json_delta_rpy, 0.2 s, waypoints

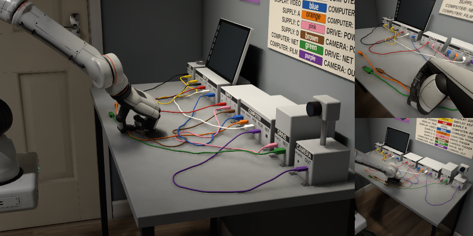R 494 4 796, -12 35 -93, 97 26 -3, 0, tips 25 52 153, 27 70 155, 9 61 101, -14 57 91, -30 56 81. Base. Camera 268 -1483 1327, 23 92 -31, 97 -24 -1

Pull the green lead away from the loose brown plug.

{"arm": {"position": {"x": -0.4, "y": 0.5, "z": -1.8}, "rotation": {"roll": 0.0, "pitch": -0.1, "yaw": 0.0}, "thumb": {"thumb_x": 2.0, "thumb_y": 21.0, "thumb_z": -10.0}, "index": {"index_x": 3.9, "index_y": -17.4, "index_z": -11.9}, "middle": {"middle_x": 0.0, "middle_y": 0.0, "middle_z": -4.9}, "ring": {"ring_x": 0.0, "ring_y": 0.1, "ring_z": -4.0}, "little": {"little_x": 0.9, "little_y": 1.1, "little_z": -3.9}}, "base": {"forward": 0.1, "left": 0.0, "turn_left": 0.0}}
